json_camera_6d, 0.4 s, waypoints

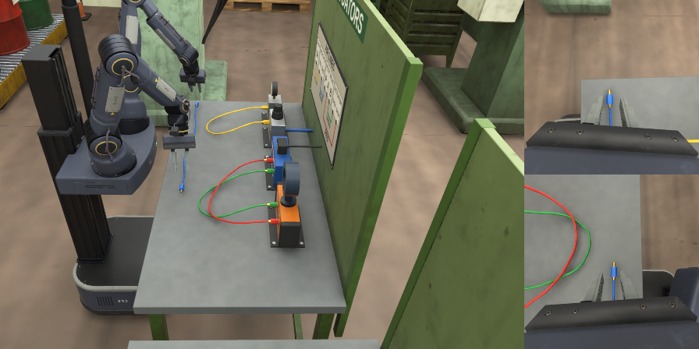R -292 -24 1528, 2 97 23, -99 5 -12, 30. L -313 -405 2012, 1 46 89, 100 8 -5, 30. Base. Camera 1027, 5 -79 -62
{"right": {"position": [-0.292, -0.024, 1.528], "rotation": [0.131, 0.226, -0.965, -0.991, 0.050, -0.123], "gripper": 0.030}, "left": {"position": [-0.313, -0.405, 2.012], "rotation": [0.091, -0.885, 0.458, 0.996, 0.078, -0.048], "gripper": 0.030}, "base": [0.000, 0.000, 0.000]}

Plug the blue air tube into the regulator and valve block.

{"right": {"position": [-0.297, 0.011, 1.548], "rotation": [0.032, 0.227, -0.973, -0.998, -0.038, -0.042], "gripper": 0.030}, "left": {"position": [-0.319, -0.374, 2.037], "rotation": [-0.013, -0.890, 0.455, 0.998, 0.016, 0.062], "gripper": 0.030}, "base": [0.000, 0.000, 0.000]}
